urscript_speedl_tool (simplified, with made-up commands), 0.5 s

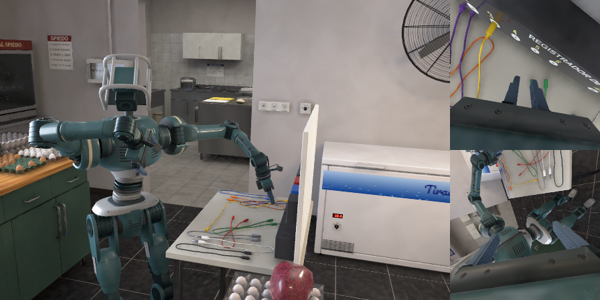R -256 359 1317, 18 62 76, -18 78 -60, 110. L 238 677 1750, 34 94 3, 8 1 -100, 23. Base. Camera 771, 1 24 97, 100 -2 0

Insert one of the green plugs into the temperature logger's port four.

right: speedl(in_tool([0.000, 0.000, 0.000, 0.00, 0.00, 0.00]), a=5)
right: rq_move(0)
left: speedl(in_tool([-0.041, 0.123, 0.088, 0.10, 0.02, -0.25]), a=5)
left: rq_move(203)
set_base([0.000, 0.000, 0.000])
